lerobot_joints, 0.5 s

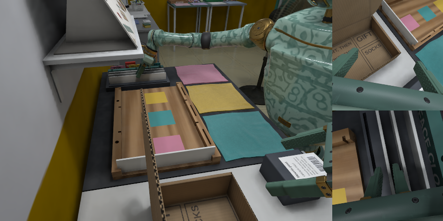R joints 50 69 -22 86 86 -87 45, 596 -563 64, 49 -13 -86, -26 -97 0, 21. L joints 73 40 -11 94 130 -130 21, 601 273 242, 35 -61 -71, -87 -50 1, 110. Torso joints 188. Base. Camera 885 407 522, -35 -75 -57, -91 42 -1
{"right_j1.pos": 49.7, "right_j2.pos": 68.5, "right_j3.pos": -22.5, "right_j4.pos": 85.6, "right_j5.pos": 86.4, "right_j6.pos": -86.6, "right_j7.pos": 44.5, "right_grip.pos": 19, "left_j1.pos": 72.7, "left_j2.pos": 39.8, "left_j3.pos": -11.1, "left_j4.pos": 93.7, "left_j5.pos": 130.0, "left_j6.pos": -129.7, "left_j7.pos": 21.5, "left_grip.pos": 100, "t1.pos": 188.1, "forward.pos": 0.0, "left.pos": 0.0, "turn_left.pos": 0.0}

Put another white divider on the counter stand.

{"right_j1.pos": 48.6, "right_j2.pos": 67.5, "right_j3.pos": -22.6, "right_j4.pos": 84.6, "right_j5.pos": 85.0, "right_j6.pos": -84.3, "right_j7.pos": 43.5, "right_grip.pos": 19, "left_j1.pos": 72.7, "left_j2.pos": 39.8, "left_j3.pos": -11.1, "left_j4.pos": 93.7, "left_j5.pos": 130.0, "left_j6.pos": -129.7, "left_j7.pos": 21.4, "left_grip.pos": 100, "t1.pos": 188.2, "forward.pos": 0.0, "left.pos": 0.0, "turn_left.pos": 0.0}
